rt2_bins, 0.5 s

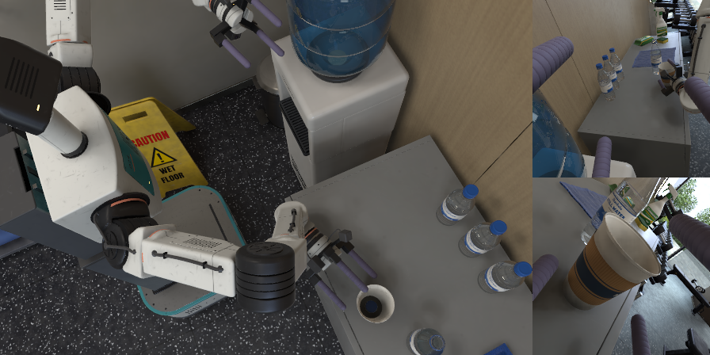R 496 -548 952, 28 -96 -9, 3 -8 100, 116. L 554 5 1255, 24 -97 -7, -97 -24 -1, 116. Camera 353 -619 2083, 6 37 -93, 89 -44 -12

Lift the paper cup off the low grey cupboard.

0 140 87 121 128 128 128 0 128 127 128 128 128 128 0
